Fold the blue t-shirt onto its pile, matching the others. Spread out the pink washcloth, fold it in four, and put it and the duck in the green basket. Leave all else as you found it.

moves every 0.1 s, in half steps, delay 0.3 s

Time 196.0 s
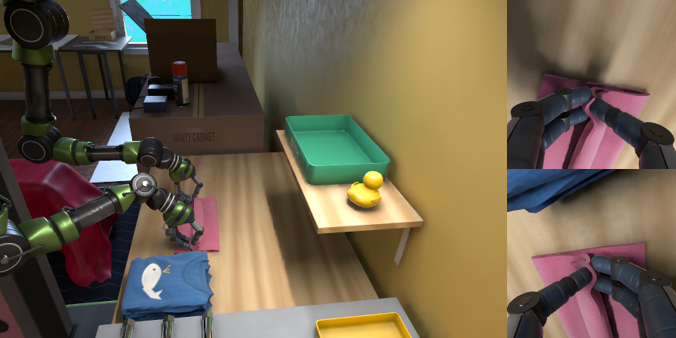C531 R456684451523597503403523504000t500492642i512509645m488509644e368630386 L448684509523597503591478534000t500507642i512491645m488490645e333627498

R490498499495500532500t500492500i500507500m500507500 L491496495495502532500t500508500i500493500m500493500
R488496498496500530500i500503500m500504500 L489496494496502530500t500505500i500496500m500496500
R484496498496500528500t500491499i500506500m500506500 L484496496496500526500t500509500i500493500m500493500
R482496497497500524500i500504500 L480496497497500524500t500507500i500495500
R484498498t500494500 L484498498498500516500t500506500m500497500
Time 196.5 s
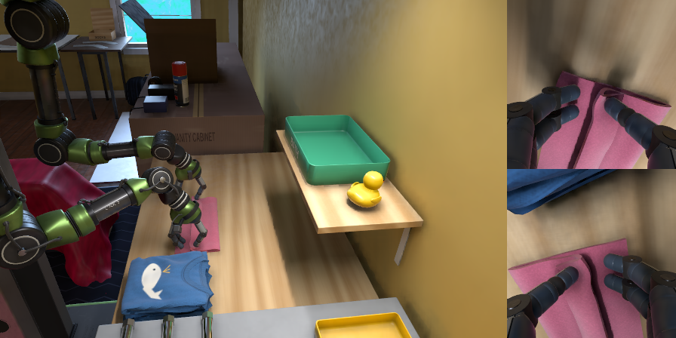C531 R455684451498600500400498504027t500477646i512521647m488521646e375630393 L446684509498600499594502534026t500523646i512480647m488480647e344629498

hold
R496500499500500502500t500500501 Lt500501500
Rt500501500 Lt500499500
Rt500503500 Lt500498500
Rt500503500 L498500500t500497500
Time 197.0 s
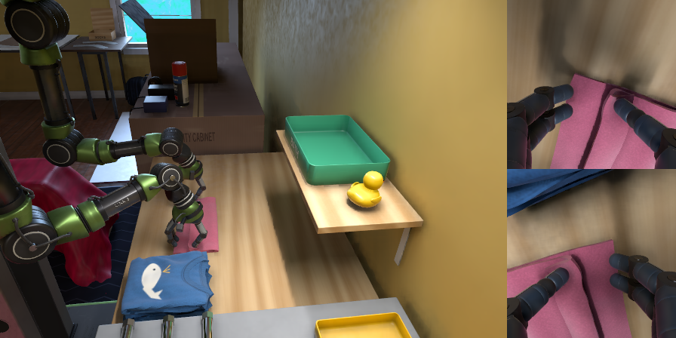C531 R452684450484599498401484504042t500467645i512527647m488526646e378630395 L443683508483599497593517533042t500533646i512473647m488473647e350630498

R494500497t500504500 L494500499t500496500
R488500496 L490500499t500496500
R484498496t500503500 L484498496
R480498497 L480498495t500497500
R480498497t500502500 L478498497
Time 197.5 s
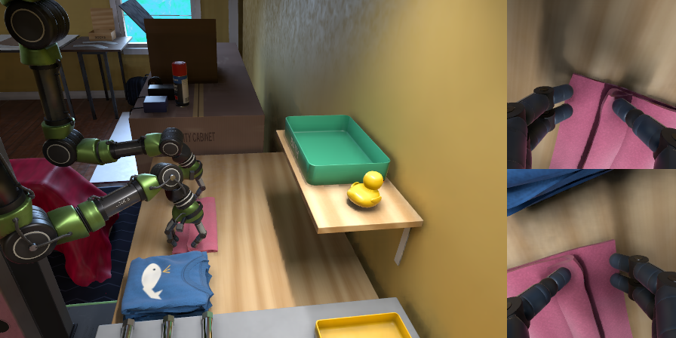C531 R451684450483599498401483504039t500470645i512527647m488527646e378630395 L443683508483599497593517533040t500530645i512473647m488473647e350630498

R480500497 L480500497
R482500495 L482500497
R484500496 L486500498
L490500499t500501500
hold
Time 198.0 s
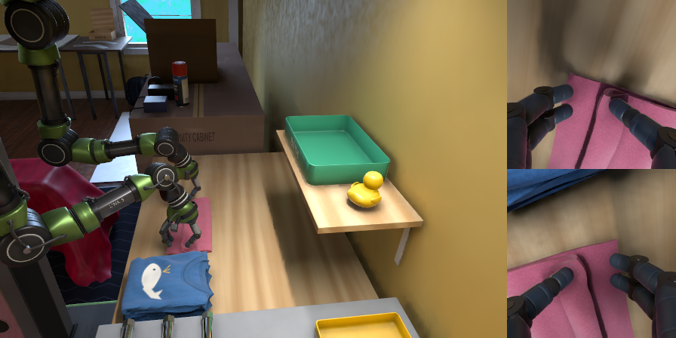C531 R447683450483599498401483504037t500473645i512527647m488527646e376630394 L439683508483599497593517534037t500527645i512473647m488473647e346629498

Rt500500501
hold
Rt500499500 Lt500501500
Lt500501500i500501500
R498496500 L498496500
R500492500500498500500t500501500 L500492498t500498500i500503500m500502500
R502486502502496500500t500505499i500496499m500497499 L503486496500504500500t500496499i500503499m500504499
R505482507502494500500t500503500i500496500m500497500 L507480495500506500500t500497500i500503500m500504500
